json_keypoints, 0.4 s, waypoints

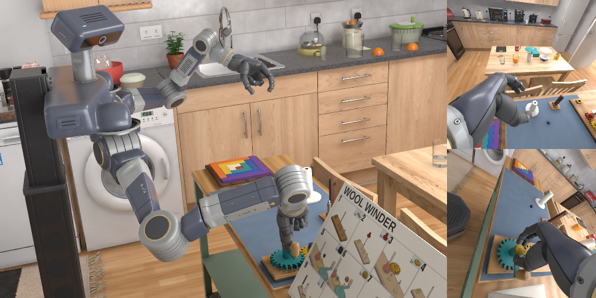R 469 -431 87, -1 0 -100, 38 93 0, 26, tips 14 26 125, 24 66 125, 6 67 125, -10 40 61, -21 39 56. L 591 37 358, 9 -65 -76, -99 -14 0, 50, tips 15 -15 124, 24 -79 125, 6 -80 125, -10 -40 66, -22 -39 59. Base. Camera 25 -1522 782, 25 90 -35, 95 -29 -7
{"right": {"points": [469.9, -430.9, 207.0, 460.4, -452.5, 87.1, 477.8, -409.8, 86.9], "thumb": [14.3, 25.7, 124.7], "index": [23.9, 66.4, 125.0], "middle": [5.9, 67.4, 125.2], "ring": [-9.6, 40.2, 60.6], "little": [-21.4, 39.1, 55.6]}, "left": {"points": [579.7, 114.7, 449.4, 556.2, 32.5, 358.3, 625.2, 42.1, 358.4], "thumb": [15.1, -14.7, 123.8], "index": [24.0, -79.3, 125.3], "middle": [6.4, -79.5, 125.0], "ring": [-9.9, -40.0, 65.9], "little": [-21.6, -39.4, 59.2]}, "base": [0.0, 0.0, 0.000]}

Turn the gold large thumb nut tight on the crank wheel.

{"right": {"points": [469.7, -430.5, 208.4, 467.8, -453.5, 88.4, 471.6, -407.4, 88.5], "thumb": [14.7, 25.8, 124.7], "index": [23.9, 66.0, 124.9], "middle": [5.9, 67.6, 125.1], "ring": [-9.6, 40.2, 65.5], "little": [-21.6, 39.4, 58.6]}, "left": {"points": [579.1, 115.8, 449.2, 555.2, 33.5, 358.2, 624.9, 43.2, 358.4], "thumb": [15.2, -14.8, 123.9], "ring": [-9.9, -39.9, 65.9], "little": [-21.3, -39.4, 58.6]}, "base": [-0.5, 0.1, 0.000]}
